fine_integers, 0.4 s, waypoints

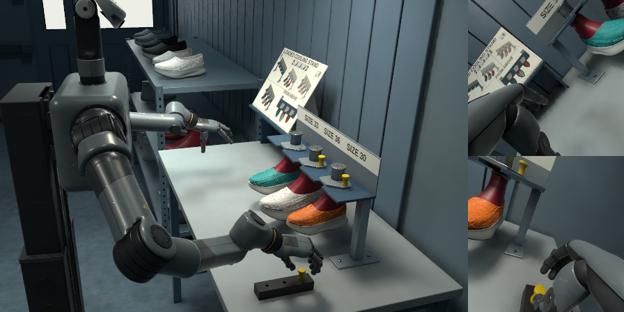R 570 -207 79, 30 23 -93, 95 -17 26, 34, tips 17 21 123, 26 71 125, 6 72 124, -15 73 121. L 446 532 146, 33 20 -92, -94 0 -34, 96, tips 17 12 122, 29 -105 124, 6 -107 125, -18 -107 121. Base. Camera 189 -1221 834, 17 91 -38, 98 -18 2
57047,-20691,7928,23065,20099,5965,3429,1667,2101,12320,2576,7147,12452,560,7213,12432,-1487,7253,12116,44585,53210,14599,-19760,19171,-1438,9600,1651,1247,12198,2891,-10453,12400,560,-10682,12475,-1802,-10729,12086,0,0,0

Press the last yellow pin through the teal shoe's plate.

57110,-20625,5205,23070,20102,5981,3455,1681,2050,12290,2586,7164,12456,560,7272,12425,-1497,7258,12113,44607,53211,14588,-19763,19173,-1437,9600,1663,1247,12200,2867,-10623,12376,560,-10699,12473,-1844,-10710,12060,-1,-2,1
